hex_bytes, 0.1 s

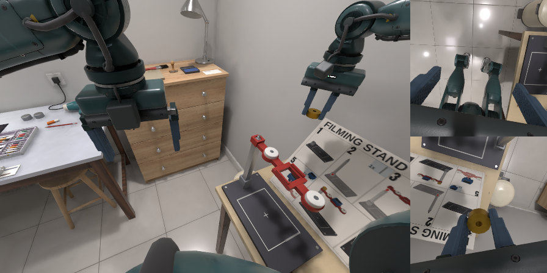R 305 236 388, 0 100 0, -79 0 62, 31. L -115 211 217, 0 100 0, 98 0 22, 110. Base. Camera 1337, 0 64 77, 100 0 0

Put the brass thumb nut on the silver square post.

8EF8D28167FF7FE6F5FFF800800800800800800000800800800
